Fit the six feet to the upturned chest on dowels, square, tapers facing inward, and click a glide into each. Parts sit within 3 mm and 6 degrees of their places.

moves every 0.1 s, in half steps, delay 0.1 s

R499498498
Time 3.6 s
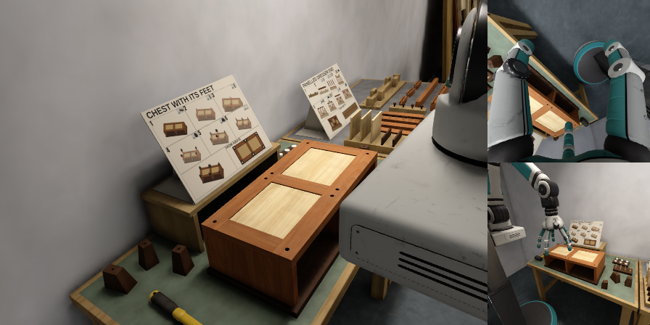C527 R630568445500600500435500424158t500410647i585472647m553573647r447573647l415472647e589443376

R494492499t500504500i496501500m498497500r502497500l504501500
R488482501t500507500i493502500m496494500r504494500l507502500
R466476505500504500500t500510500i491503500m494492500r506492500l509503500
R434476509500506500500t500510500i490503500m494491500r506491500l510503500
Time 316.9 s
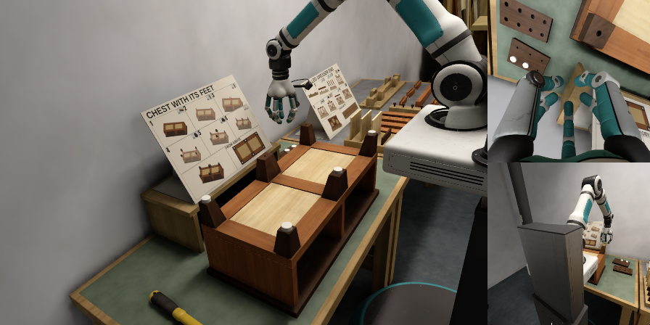C527 R525619569500600499405500468039t500473646i526492646m516523647r484522646l473492647e586502506

R523546610503518500500
R518554607501516502500
R512564602500516500500
R507574592502516499500
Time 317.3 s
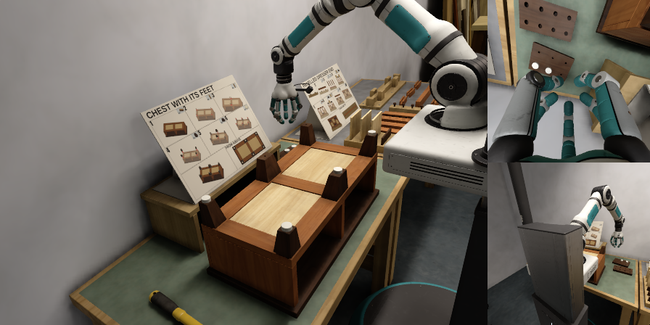C527 R528632593501600499402500480039t500473646i526492646m516523647r484522646l473492647e583516522

R504586575503512500500
R501592557501510502500
R499586536501508502500
R499574516503504500500
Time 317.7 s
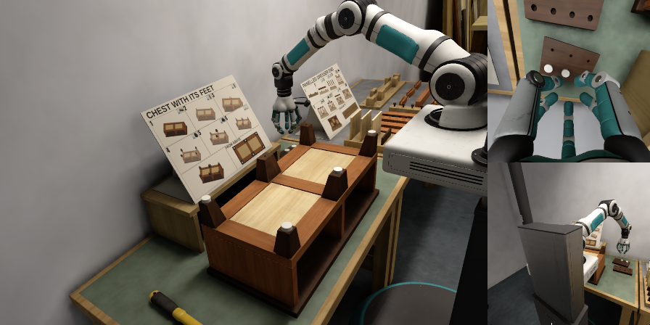C527 R528650604500600499401500487039t500473646i526492646m516523647r484522646l473492647e580536533

R501556504503502500500
R500542500
R500528500
R500518497
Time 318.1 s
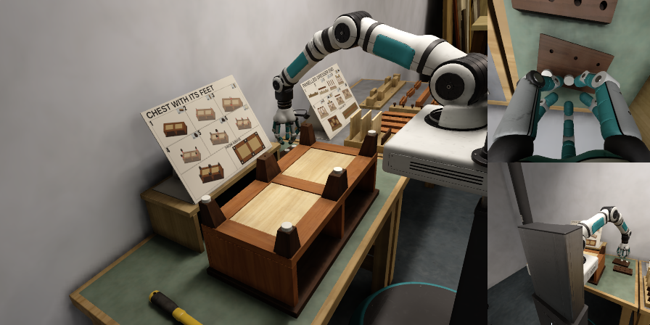C527 R528660605500600500401500488039t500473646i526492646m516523647r484522646l473492647e578543535

hold
R502500499
hold
R502498499
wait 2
R500498497
hold
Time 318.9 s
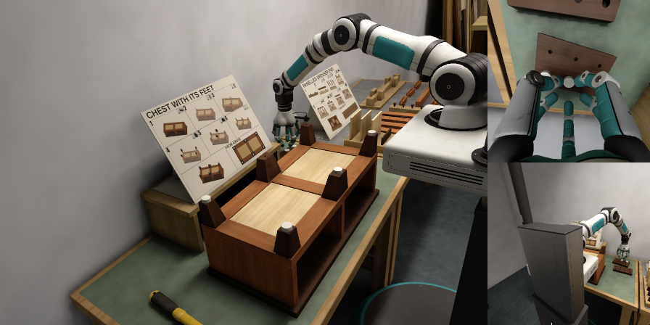C527 R528661604500600500401500488039t500473646i526492646m516523647r484522646l473492647e578543535

R500498497
hold
hold
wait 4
R500514500
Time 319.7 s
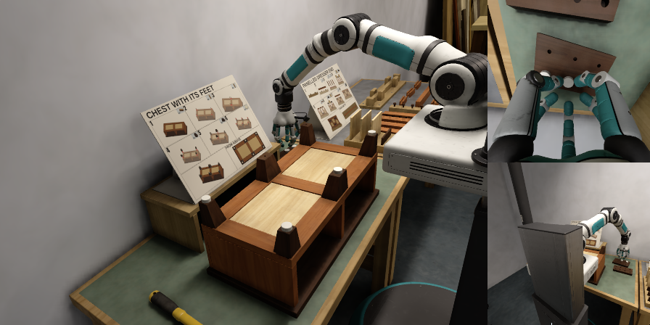C527 R528661604500600500401500488039t500473646i526492646m516523647r484522646l473492647e578543535

R500528500
R501536502
R501532502t500501500i499500500m499498500r501499500l502500500
R502526499t500505500i496501500m497496500r503496500l505501500
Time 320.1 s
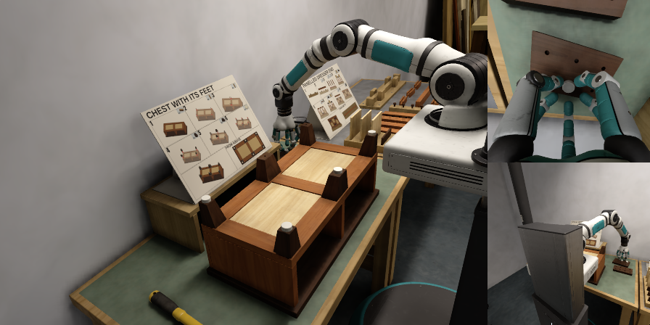C527 R528669605501600500401500488038t500473646i526492646m516522647r484522646l474492647e577549536

R502516499501500502500m497496500l505501500
R502510499t500505500i496501500m497495500r503496500l505502500
R503504498t500505500i496501500m497496500r503496500l505502500
Rt500505500i496501500m497496500r503496500l505502500
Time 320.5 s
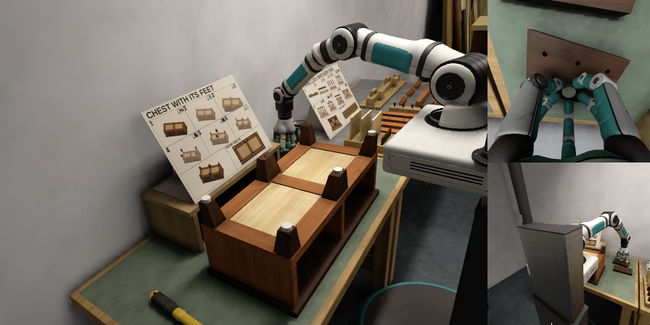C527 R527670605500600500401500488026t500480647i522493647m513517647r487517647l480493647e577550536

Rt500505500i496502500m497496500r503496500l505502500
Rt500505500i495502500m497496500r503496500l505502500
Rt500500499i495502500m497496500r503496500l505502500
Rt500499500i495501500m500500499r502498500l505502500
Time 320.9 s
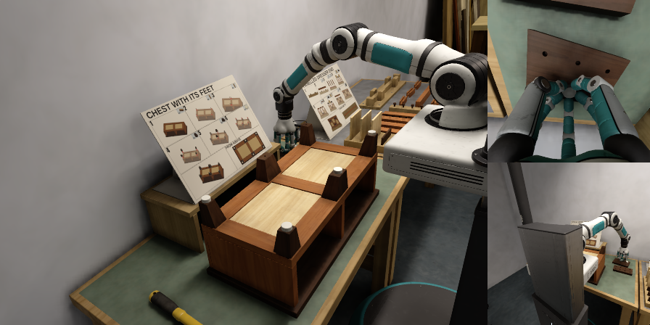C527 R527670605500600500401500488020t500482647i518494647m511515647r489514647l484495647e577550536

Rt500504498i497501498m497496498r503497498l504501498
Ri495502497m496495497r503496497l505502497
Rt500505498
R502500496
R503492498
